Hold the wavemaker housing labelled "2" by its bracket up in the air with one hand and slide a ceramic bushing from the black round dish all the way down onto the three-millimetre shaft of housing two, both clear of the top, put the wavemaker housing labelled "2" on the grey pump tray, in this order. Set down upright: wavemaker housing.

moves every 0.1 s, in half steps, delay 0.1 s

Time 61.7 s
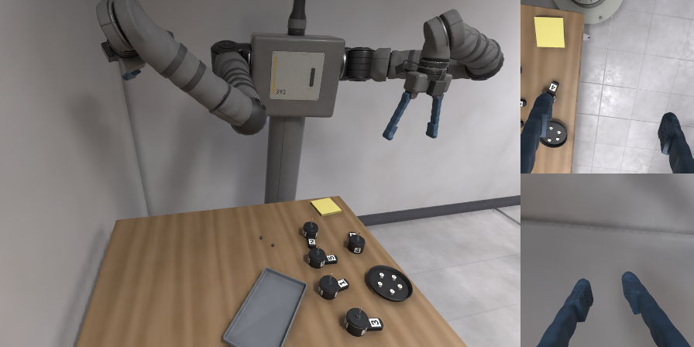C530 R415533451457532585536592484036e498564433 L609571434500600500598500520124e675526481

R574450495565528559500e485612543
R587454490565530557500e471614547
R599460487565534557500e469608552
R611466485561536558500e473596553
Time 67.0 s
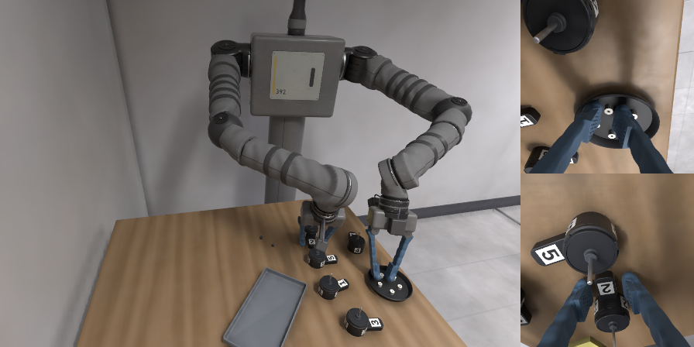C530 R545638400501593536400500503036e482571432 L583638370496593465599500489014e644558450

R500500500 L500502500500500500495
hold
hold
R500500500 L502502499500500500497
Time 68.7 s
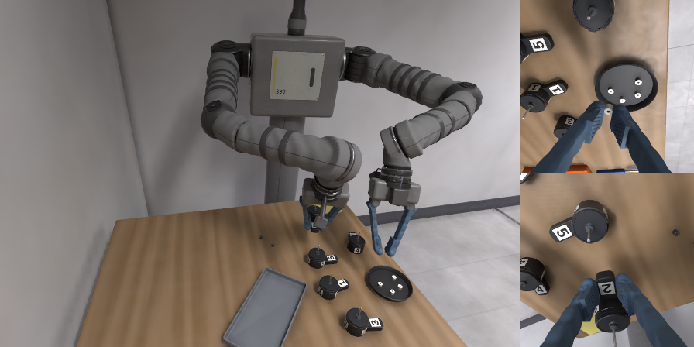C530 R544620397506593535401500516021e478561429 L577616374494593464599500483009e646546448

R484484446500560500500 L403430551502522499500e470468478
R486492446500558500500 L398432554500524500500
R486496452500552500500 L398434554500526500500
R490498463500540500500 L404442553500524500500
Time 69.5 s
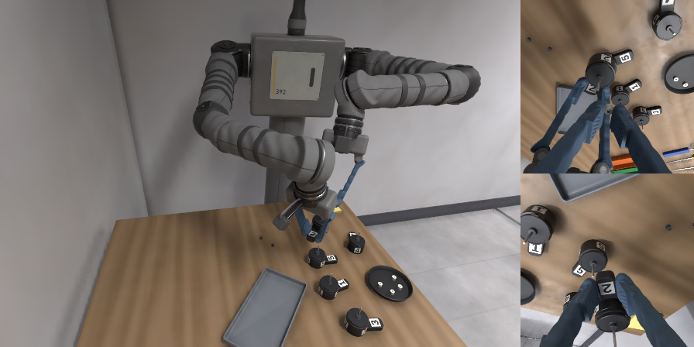C530 R541618385521593529419500559021e473563429 L547597389486593467592500460009e634535441

L489510506
L498514501
L500510500
hold
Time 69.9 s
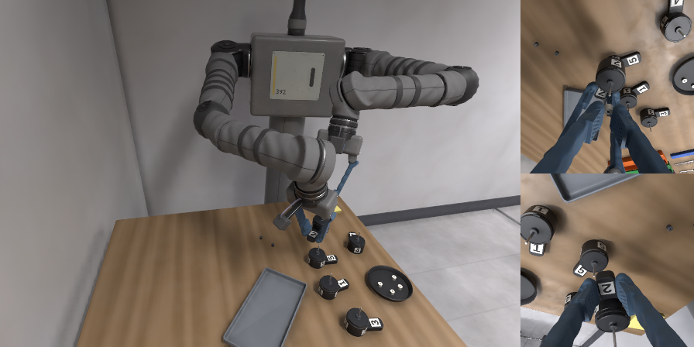C530 R541618384521593529419500559021e474563429 L545599390485593467591500458009e633536441

hold
L500502500
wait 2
L500504500
L500506500
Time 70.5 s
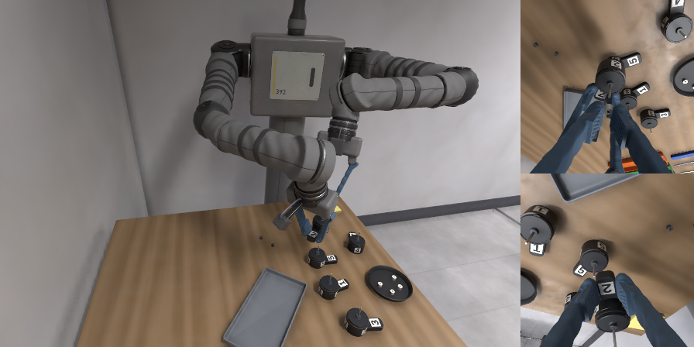C530 R541618384521593529419500559021e474563429 L545599390485593467591500459009e633537441

L500512500
L500514500
L500516500
L502512499
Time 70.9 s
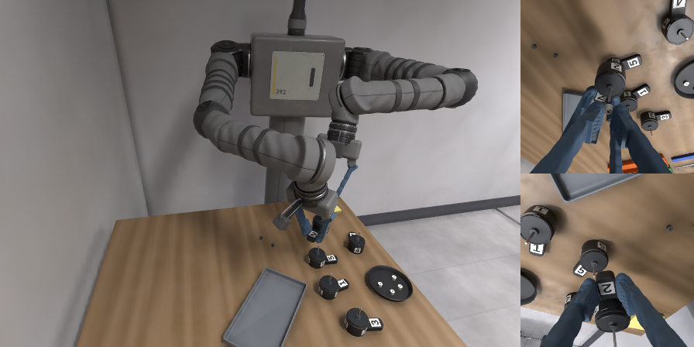C530 R541618384521593529419500559021e474563429 L545602390485593468591500459009e633538441

L502512499
L500510500
L500510500
hold
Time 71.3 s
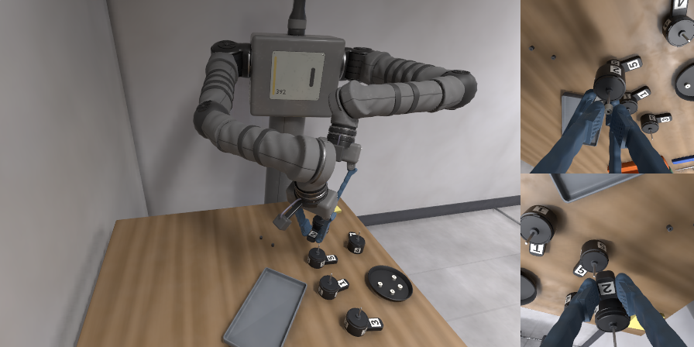C530 R541618384521593529419500559021e474563429 L545603390485593467591500458009e633539441

hold
R500498500499500498500 L500504500
hold
hold
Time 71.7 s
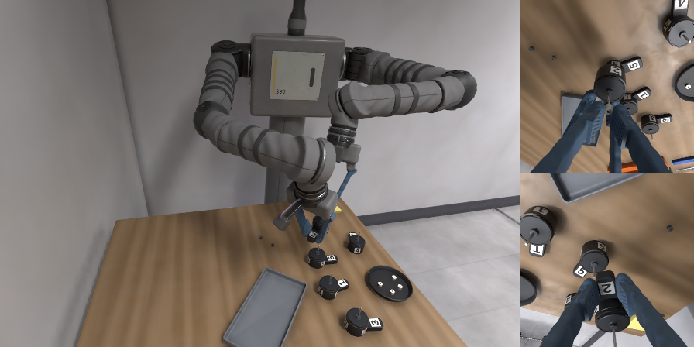C530 R541618384521593529419500559021e473563429 L545604390485593467591500458009e633539441

hold
L502500499
L502494499
L502488499
L500482500
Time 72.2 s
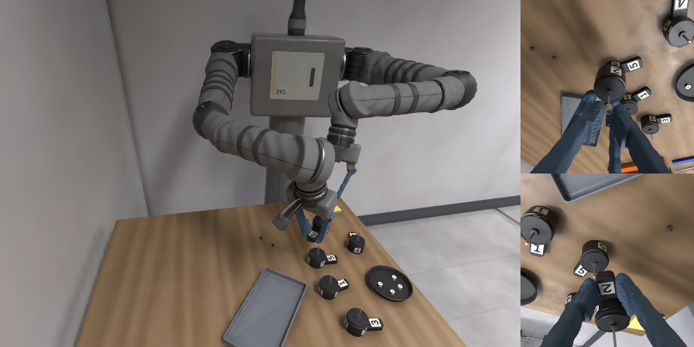C530 R541618384521593529419500559021e473563429 L546603390485593468591500459009e633538441

L500482500
L500484500
hold
hold
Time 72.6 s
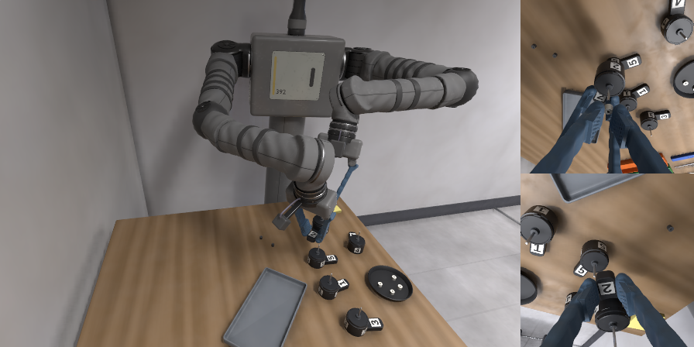C530 R541618384522593529419500559021e473563429 L546600390485593467591500459009e634537441

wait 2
L500502500
L498504501
L498510501e497514499
L498512501
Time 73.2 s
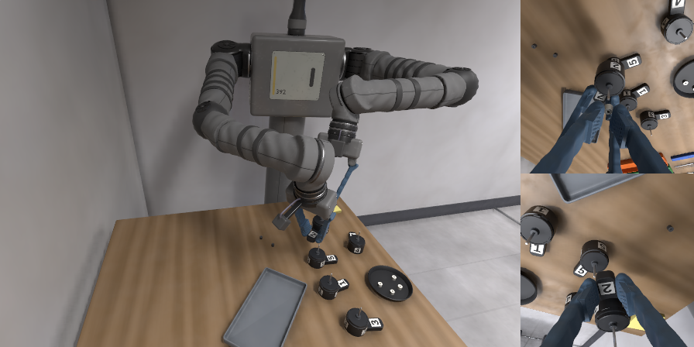C530 R541618384521593529419500559021e473563429 L545601390485593467591500459009e633537441

L500512500
hold
L500504500
hold
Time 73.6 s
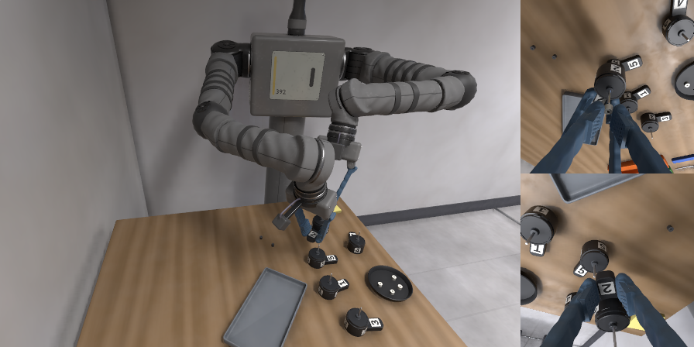C530 R541618384521593529419500559021e473563429 L545602390485593467591500459009e633539441

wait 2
L500502500
hold
L500504500
L500506500
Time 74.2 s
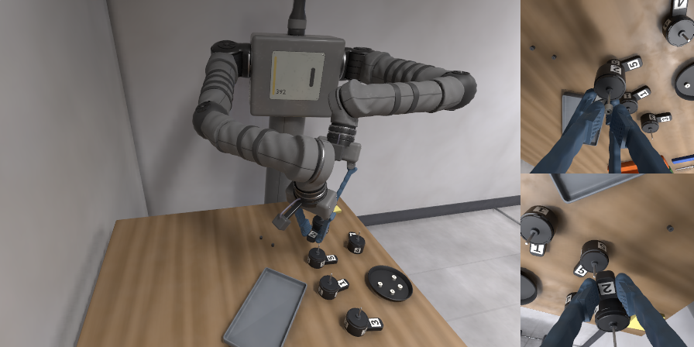C530 R541618384521593529419500559021e473563429 L545603390485593467591500459009e633539441

L498508501
L498508501
L500506500
R501498502
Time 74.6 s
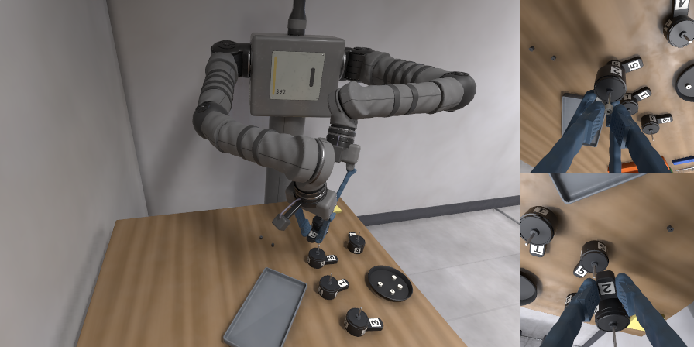C530 R541618384521593529419500559021e473563429 L545604390485593467591500459009e633540441

L500504500
L500504500
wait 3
L501504497501500502500
hold
L501504497499500503500
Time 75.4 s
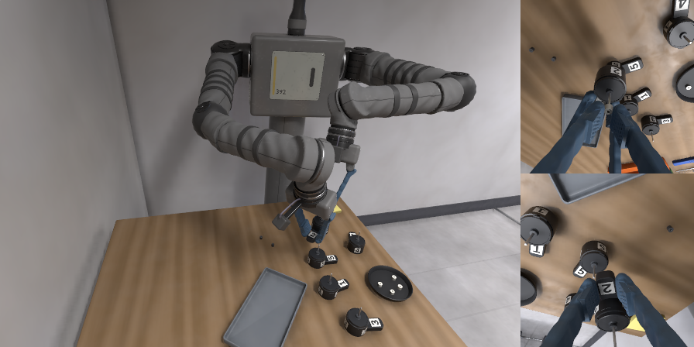C530 R541618384521593529419500559021e473563429 L545604390484593468591501458009e634540441

L501502497499500503500
hold
hold
hold
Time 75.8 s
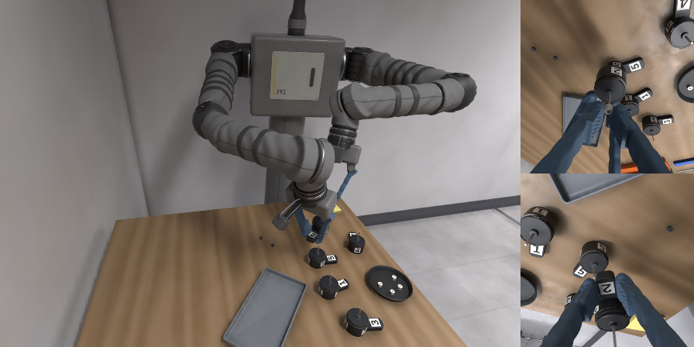C530 R541618384521593529420500559021e473563429 L545604390483593468591502458009e634541442

hold
hold
L501502496
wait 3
L501502497
hold
L500502500
hold
hold
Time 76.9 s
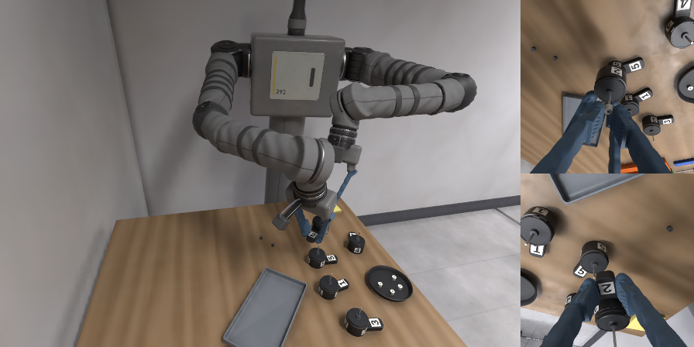C530 R541618384521593529419500559021e473563429 L545604390483593468591502458009e634541442

L501502502
hold
hold
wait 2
L499500498498500501500
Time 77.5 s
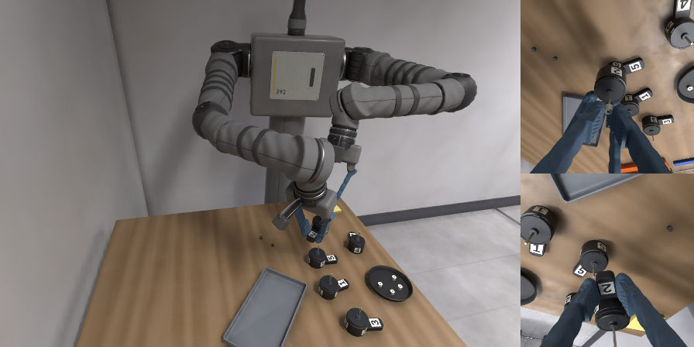C530 R541618385521593529419500559021e473563429 L545604391483593467591502458009e634541442

hold
L499498498
hold
L499500496
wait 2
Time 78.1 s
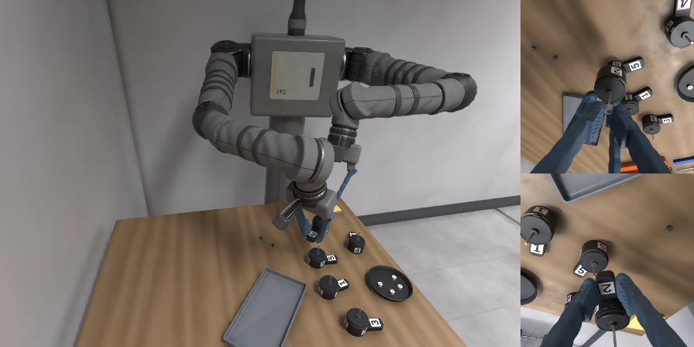C530 R541618384522593529419500559021e473563429 L545604390483593467591502458009e634540442

hold
L499502498
L499504498
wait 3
L500502500
hold
L500500500
L500500500
L501500502
hold
L500502500
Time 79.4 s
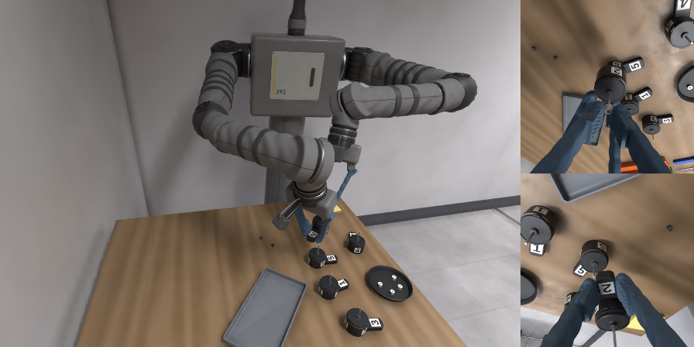C530 R541618385521593529419500559021e473563429 L545604391483593467591502458009e635540442

L500504500
L499504498
L499504498
hold
hold
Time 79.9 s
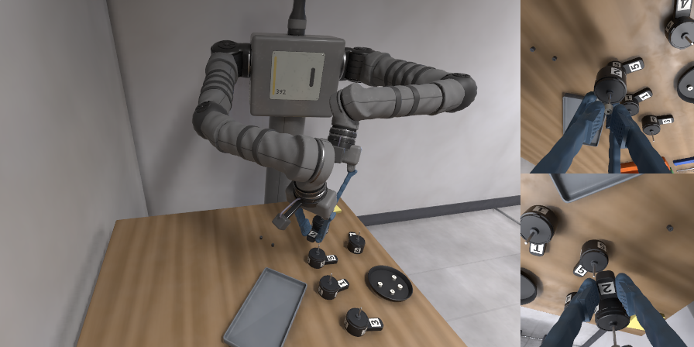C530 R541618384522593529419500559021e473563429 L545604391483593467591502458009e635541442

hold
L500504500
L500508500
L500512500
L499516498
L499520498
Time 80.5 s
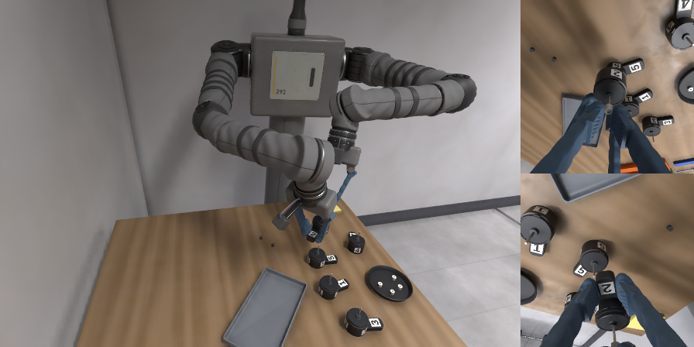C530 R541618384521593529419500559021e473563429 L545605391483593467591502458009e635542442

L499524498
L499520498
L500514500
L500510500
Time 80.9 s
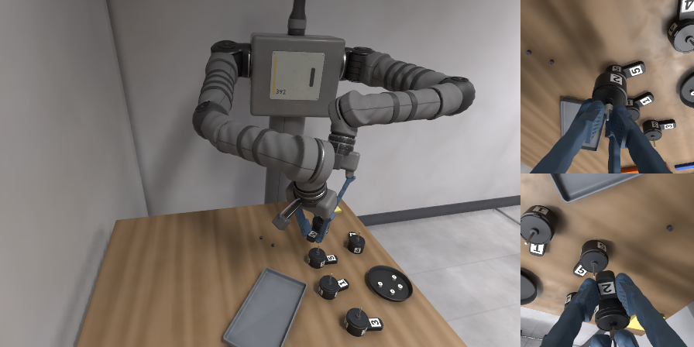C530 R541618384522593529419500559021e473563429 L545609390483593467591502458009e634543442

L500508500
hold
hold
hold
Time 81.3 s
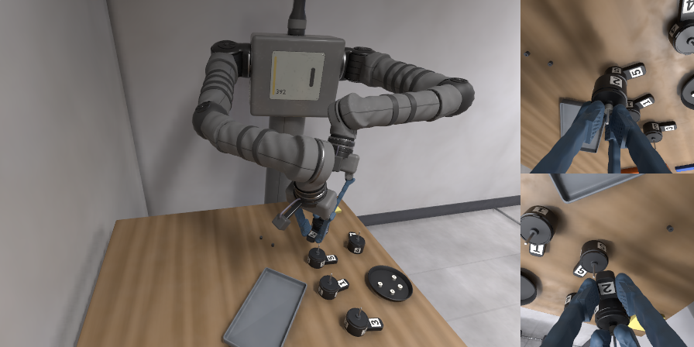C530 R541618385521593529419500559021e473563429 L545610390483593467591502458009e634544442

L500502500500500500517
hold
hold
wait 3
L501496502
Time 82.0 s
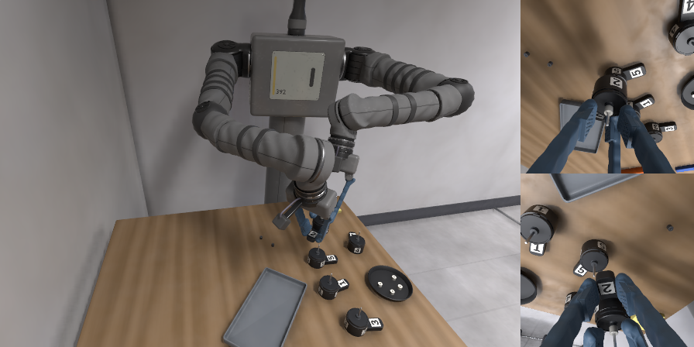C530 R541618385522593529419500559021e473563429 L545610390483593467591502458026e634544442

L502488506
L506474511
L508458518
L511444528
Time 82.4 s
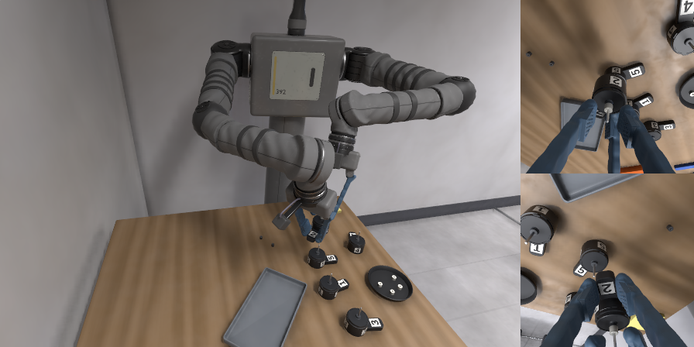C530 R541618385522593529419500559021e473563429 L546606392483593466591502458026e636542442

L512434538
L512436544499498498500e520464510
L508446550
L503462547
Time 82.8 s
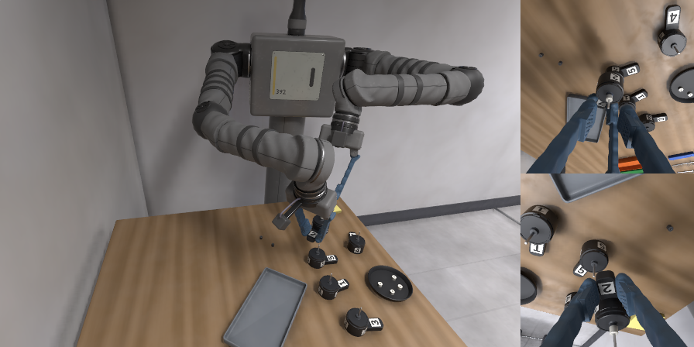C530 R541618385522593529419500559021e473563429 L548595399483592466591501459026e639535444

L499478540
L497490528501500497500
hold
R496500495500504500500
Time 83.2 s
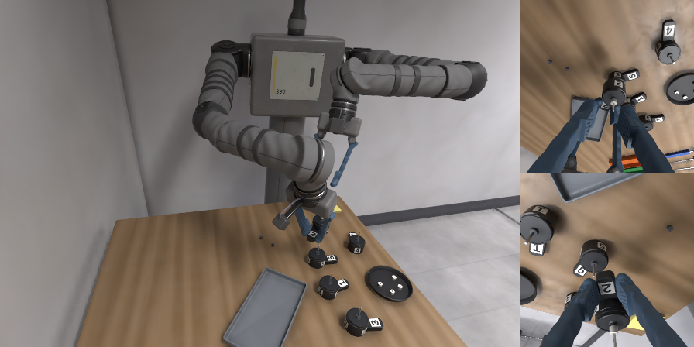C530 R541618385521593529419500559021e473563429 L548593405485593466591500459026e640533444

R490500489500510500500 L501500502500500500500
R476500472500520500500
R460498456502532499500
R445498436502544499500
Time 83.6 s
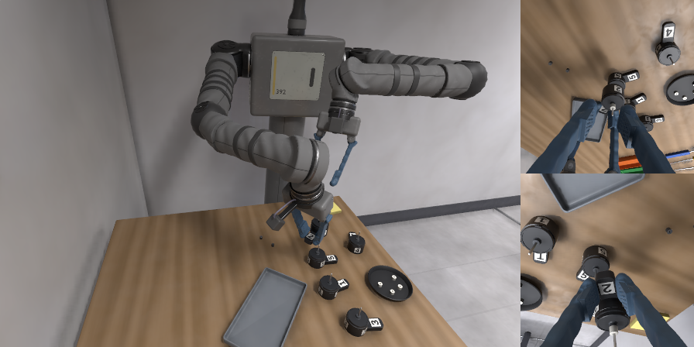C530 R537618381524593527426500567021e471563429 L548592405485593466591500459026e640533444

R432500421501556497500
R425502413499562498500
R423504412499564498500
R430512420500556500500
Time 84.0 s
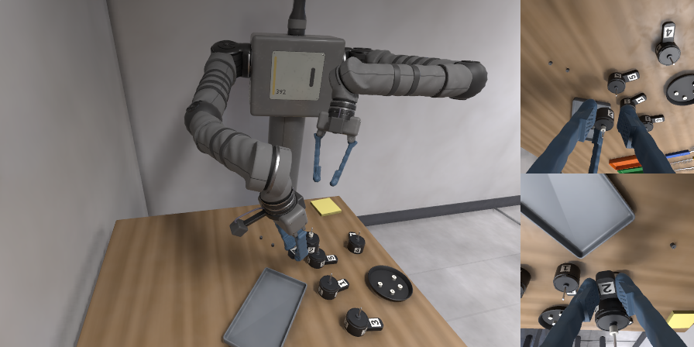C530 R525618366533593517454500589021e467563430 L548592405485593466591500459026e640533444

R443524435500546500500
R462538454500532500500
R479546473498520501500
R492544488
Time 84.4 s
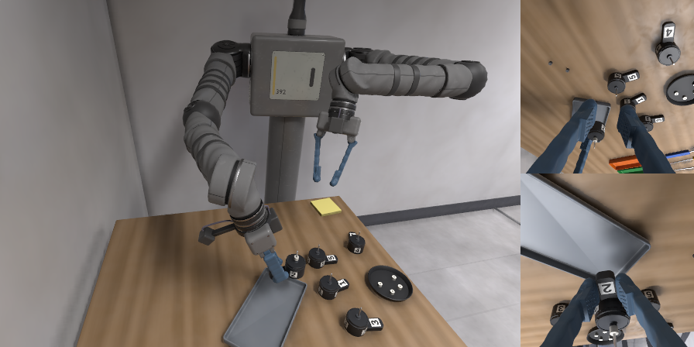C530 R517623357537592510475499597021e467563430 L548593405485593466591500459026e640533444

R496536495498504501500
R499522498
hold
hold
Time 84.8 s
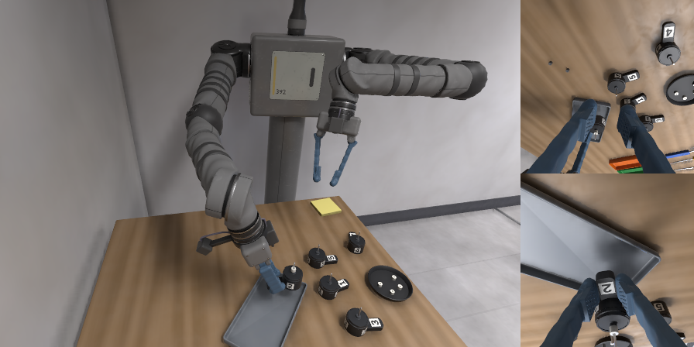C530 R517628356537593509477500597021e468565430 L548593405485593466591500459026e640533444

R500500500
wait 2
R498508501
R498516501
R498528501
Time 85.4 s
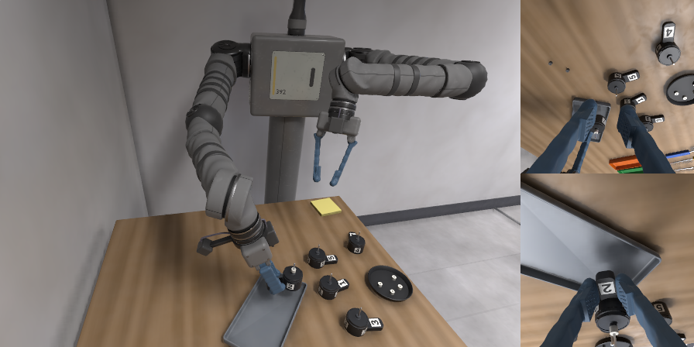C530 R516629356537593509477500597021e468565430 L548592405485593466591500459026e640533444

R500534500
R501534502
R501530502
R498522501
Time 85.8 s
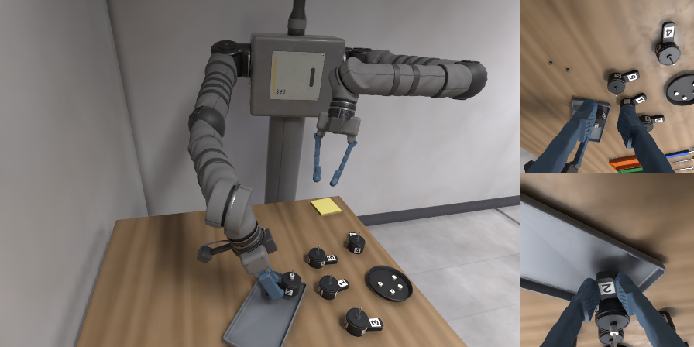C530 R516635356537593509477500597021e470567431 L548593405485593466591500459026e640533444

R500516500
R499508498
hold
hold
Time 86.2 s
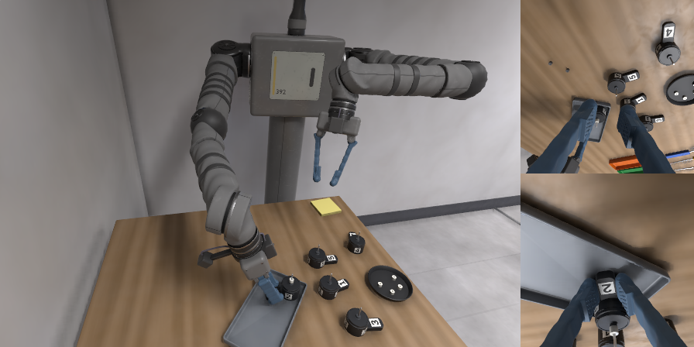C530 R516637356537592509477500597021e471567431 L548592405485593466591500459026e640533444

hold
R500502500500500500512
hold
hold
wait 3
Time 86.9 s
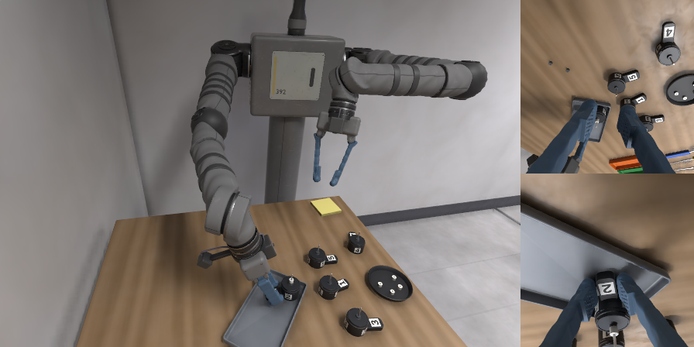C530 R516638356537592509477500597033e471567431 L548593405485593466591500459026e640533444

R500494500
R497482499
R493458498
R491428499
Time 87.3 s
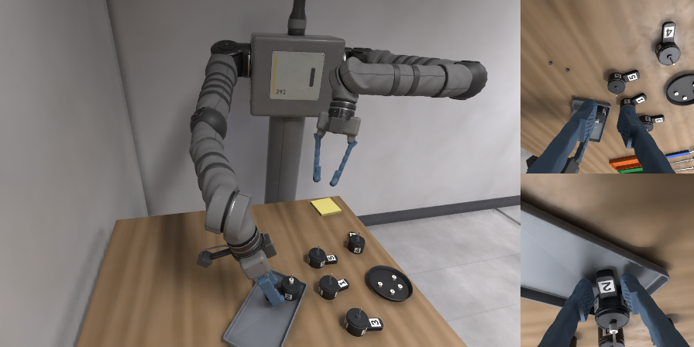C530 R516635356537592509477500597033e470567431 L548593405485593466591500459026e640533444

R489406497
R489398497
R491408499
R494430500
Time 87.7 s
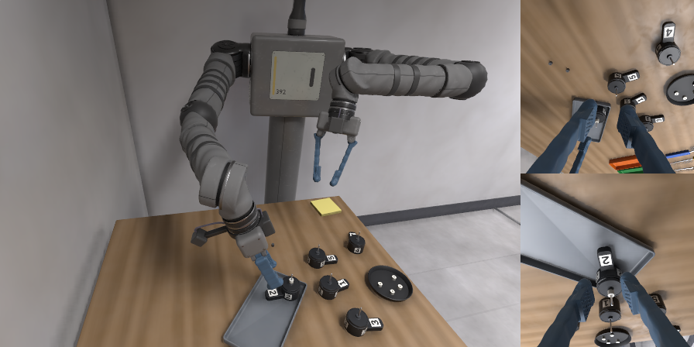C530 R514618356537593508477500597033e464561430 L548593405484593466591500459026e640533444

R496456499
hold
hold
hold
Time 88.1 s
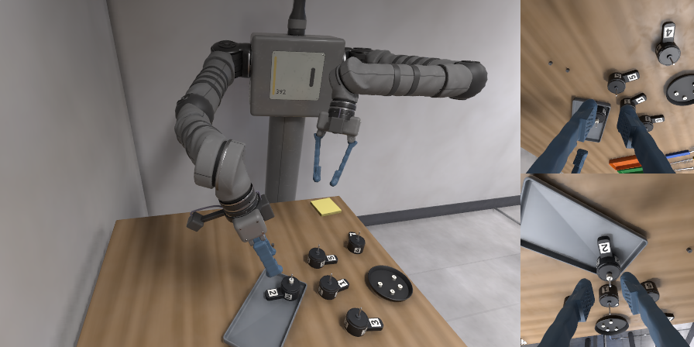C530 R513613356537593509477500597033e463558429 L548593405485593466591500459026e640533444

hold
hold
hold
hold
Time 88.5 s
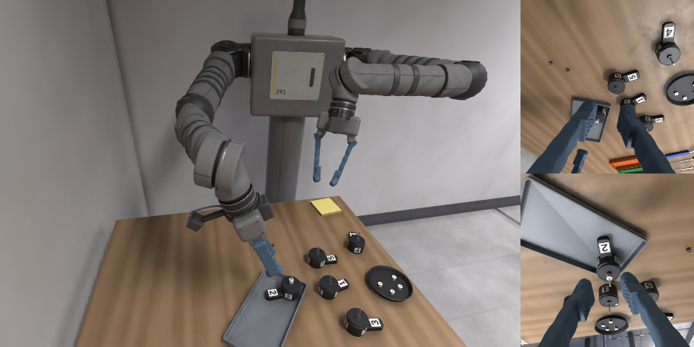C530 R513613356537592509477500597033e463558429 L548593405485593466591500459026e640533444

hold
hold
hold
hold
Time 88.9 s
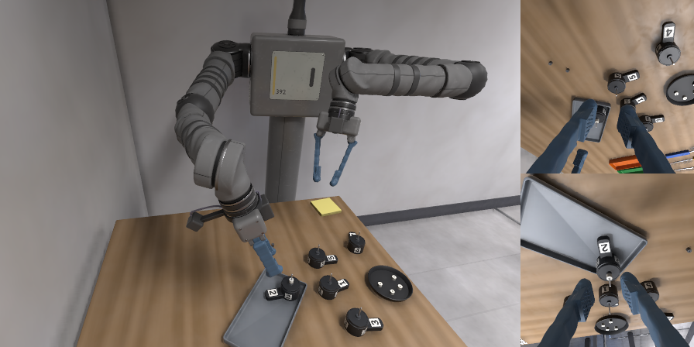C530 R513613356537592509477500597033e463558429 L548592405485593466591500459026e640533444

done
